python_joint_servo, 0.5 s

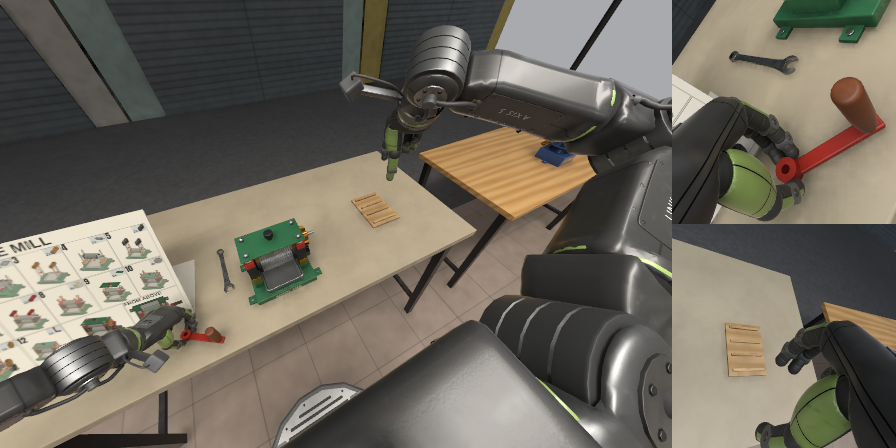R joints 129 72 -103 125 -104 99 -98, 412 -338 1157, 1 0 -100, 82 -57 1, 58, tips 15 10 124, 24 83 125, 6 83 125, -10 41 66, -21 39 59. L joints 74 61 -110 112 -141 30 -135, 431 213 816, 0 -1 -100, -83 55 0, 20, tips 15 -29 124, 24 -62 125, 6 -64 126, -10 -40 66, -21 -39 59. Torso joints 454. Base. Head -28 47. Camera 93 -38 1423, 60 -32 -73, -47 -88 0
right.servo_j([2.246, 1.249, -1.802, 2.190, -1.822, 1.728, -1.702])
right.gripper.move(0.058)
right.move_thumb(0.015, 0.010, 0.124)
right.move_index(0.024, 0.083, 0.125)
right.move_middle(0.006, 0.083, 0.125)
right.move_ring(-0.010, 0.041, 0.066)
right.move_little(-0.021, 0.039, 0.059)
left.servo_j([1.283, 1.070, -1.925, 1.948, -2.466, 0.524, -2.351])
left.gripper.move(0.020)
left.move_thumb(0.015, -0.029, 0.124)
left.move_index(0.024, -0.062, 0.125)
left.move_middle(0.006, -0.064, 0.126)
left.move_ring(-0.010, -0.040, 0.066)
left.move_little(-0.021, -0.039, 0.059)
torso.move(0.454)
base.move(0.000, 0.000, 0.000)
head.move(-0.488, 0.820)

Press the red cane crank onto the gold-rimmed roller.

right.gripper.move(0.057)
right.move_thumb(0.015, 0.011, 0.124)
right.move_index(0.024, 0.084, 0.126)
right.move_middle(0.006, 0.084, 0.125)
left.servo_j([1.282, 1.070, -1.925, 1.948, -2.466, 0.524, -2.351])
left.gripper.move(0.001)
left.move_thumb(0.017, -0.044, 0.119)
left.move_index(0.022, -0.053, 0.123)
left.move_middle(0.006, -0.056, 0.122)
left.move_ring(-0.010, -0.040, 0.063)
left.move_little(-0.020, -0.039, 0.056)
